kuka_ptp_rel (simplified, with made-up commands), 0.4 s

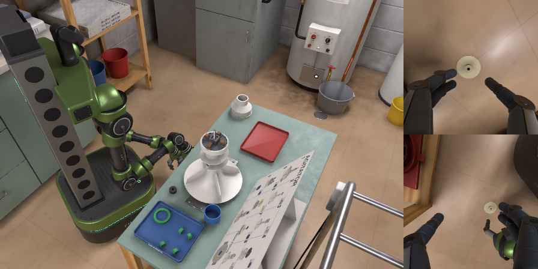R joints -9 -10 111 -31 -75 -128, 445 -219 265, 0 0 -100, -75 67 0, 99, tips 0 -59 145, 12 58 146, -12 58 147. L joints -40 7 65 -21 -35 -148, 450 -59 103, 0 0 -100, 93 -36 0, 51, tips 0 35 146, 12 -33 147, -12 -33 147. Torso joints 96. Base. Camera -186 -1209 1722, 41 57 -71, 81 -59 0

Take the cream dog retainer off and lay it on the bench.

R: GRIP(99.5)
L: PTP_REL {A1 -0.65, A2 5.33, A3 -15.39, A4 -9.13, A5 8.63, A6 9.96}
